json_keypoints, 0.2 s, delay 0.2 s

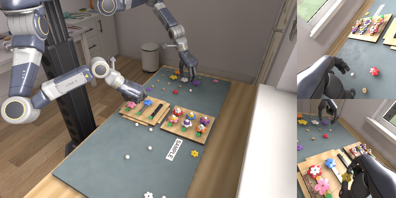R 407 -55 94, -6 16 -99, 88 47 2, 11, tips 18 29 107, 18 64 108, 6 45 63, -10 43 56, -22 42 51. L 532 254 89, 0 1 -100, -89 46 1, 48, tips 15 -15 124, 24 -79 126, 7 -79 125, -10 -40 66, -21 -39 59. Base. Camera 798 -617 614, -40 69 -60, 88 48 -3
{"right": {"points": [414.0, -74.2, 212.2, 393.0, -62.2, 93.6, 420.3, -47.8, 94.3], "thumb": [18.0, 28.7, 106.5], "index": [17.8, 64.3, 108.1], "middle": [6.5, 45.0, 63.3], "ring": [-10.3, 43.1, 56.4], "little": [-22.1, 41.9, 51.0]}, "left": {"points": [531.6, 252.1, 208.7, 501.3, 269.3, 88.9, 562.0, 237.9, 88.5], "thumb": [14.9, -15.4, 124.1], "index": [23.9, -78.7, 125.7], "middle": [6.6, -78.7, 125.3], "ring": [-10.2, -40.0, 65.8], "little": [-21.2, -38.8, 59.4]}, "base": [0.0, 0.0, 0.000]}

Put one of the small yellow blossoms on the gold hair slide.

{"right": {"points": [376.4, -48.9, 207.7, 358.7, -34.5, 89.5, 376.1, -24.6, 89.7], "thumb": [18.0, 32.1, 105.0], "index": [18.6, 59.8, 106.3], "middle": [6.5, 45.0, 63.2], "ring": [-10.3, 43.1, 56.6], "little": [-21.6, 41.7, 51.4]}, "left": {"points": [569.0, 313.9, 201.4, 542.2, 335.1, 81.4, 596.5, 293.4, 81.4], "thumb": [15.0, -15.7, 124.1], "index": [23.9, -79.3, 125.7], "middle": [6.7, -78.7, 125.3], "ring": [-10.2, -39.9, 65.8], "little": [-21.6, -39.1, 59.6]}, "base": [0.1, 0.0, 0.000]}
